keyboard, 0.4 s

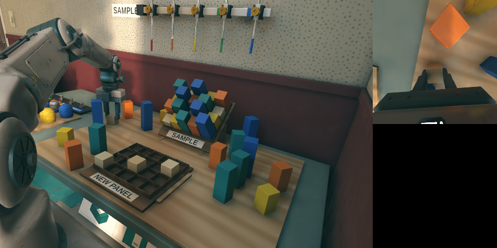R -295 363 918, 1 100 0, 98 -1 -22, 37. Base. Camera 408, 3 38 92, 100 -7 0

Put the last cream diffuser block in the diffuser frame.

> d23 r30 s31 e3 x15
